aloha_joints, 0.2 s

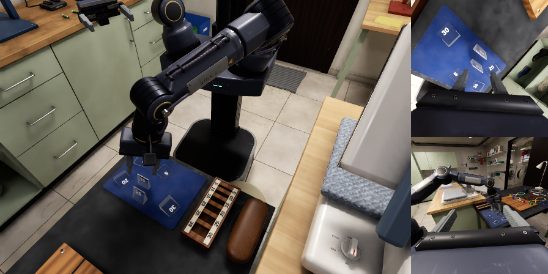R joints 35 -1 -2 126 70 81 43, 373 -207 290, 51 86 -7, 86 -51 1, 110. L joints -3 64 24 52 -35 62 55, 668 40 73, 17 -23 -96, 45 -85 28, 51. Torso joints 522. Camera 924 328 584, -61 -26 -75, -39 92 -1
[-0.049, 1.112, 0.426, 0.914, -0.610, 1.081, 0.961, 0.46, 0.616, -0.012, -0.042, 2.206, 1.222, 1.422, 0.757, 1.00, 0.522]

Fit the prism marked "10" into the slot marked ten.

[-0.030, 1.120, 0.439, 0.896, -0.534, 1.121, 1.056, 0.46, 0.616, -0.012, -0.042, 2.206, 1.222, 1.422, 0.757, 1.00, 0.522]
